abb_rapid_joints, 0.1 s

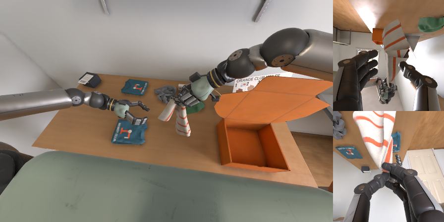R joints 103 49 -92 129 -48 17 0, 417 -3 1201, -2 66 -75, -100 -1 1, 0, tips 0 -7 146, 23 -4 145, 0 9 149, -23 -3 145. L joints 86 79 -116 120 -18 37 -42, 401 158 1072, 1 -93 -38, 100 1 0, 45, tips 0 32 145, 23 -31 147, 0 -31 147, -23 -31 146. Torso joints 851. Base. Head 7 57. Camera 124 10 1564, 53 7 -84, 13 -99 0
T_ROB_R: MoveAbsJ [103.2,49.3,-92.0,128.9,-48.2,16.6,-0.4], vmax, fine, tool0;
T_ROB_R: g_MoveTo 0.0;
T_ROB_R: Set_thumb [0.0,-7.2,145.5];
T_ROB_R: Set_index [23.0,-4.2,144.7];
T_ROB_R: Set_middle [0.0,9.5,148.8];
T_ROB_R: Set_ring [-23.0,-2.7,144.6];
T_ROB_L: MoveAbsJ [85.7,79.0,-116.5,119.5,-17.8,37.3,-42.2], vmax, fine, tool0;
T_ROB_L: g_MoveTo 45.2;
T_ROB_L: Set_thumb [0.0,32.0,144.8];
T_ROB_L: Set_index [23.0,-30.6,146.6];
T_ROB_L: Set_middle [0.0,-30.9,146.6];
T_ROB_L: Set_ring [-23.0,-30.9,146.5];
Set_torso [851.2];
Set_base [0.0,0.0,0.0];
Set_head [7.4,57.2];

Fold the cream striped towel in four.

T_ROB_R: Set_thumb [0.0,3.9,139.7];
T_ROB_R: Set_index [23.0,-5.3,144.1];
T_ROB_R: Set_middle [0.0,-2.5,143.9];
T_ROB_R: Set_ring [-23.0,-2.8,144.6];
T_ROB_L: MoveAbsJ [83.5,77.7,-116.5,120.0,-14.3,36.7,-41.7], vmax, fine, tool0;
T_ROB_L: g_MoveTo 45.8;
T_ROB_L: Set_thumb [0.0,33.1,144.8];
T_ROB_L: Set_index [23.0,-30.5,146.6];
T_ROB_L: Set_middle [0.0,-30.5,146.5];
T_ROB_L: Set_ring [-23.0,-30.5,146.4];
Set_base [0.0,0.1,0.0];
Set_head [7.5,57.2];
